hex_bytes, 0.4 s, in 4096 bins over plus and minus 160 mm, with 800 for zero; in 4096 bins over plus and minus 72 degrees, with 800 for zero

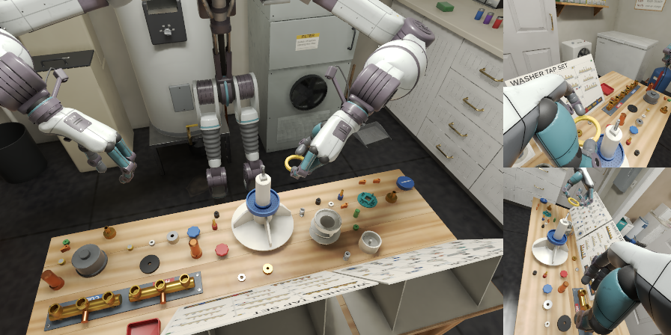R -335 502 488, 1 100 0, 95 -1 -32, 49, tips 21 23 153, 34 93 155, 9 93 155. L 104 533 533, -55 82 16, 28 0 96, 30, tips 24 -24 136, 24 -92 137, 9 -55 80. Camera 835, -1 72 70, 100 2 0

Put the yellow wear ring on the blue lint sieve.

8007FF800800800800957800800800800800800800800800B057439F07798028C2E09800800800800800800800800800
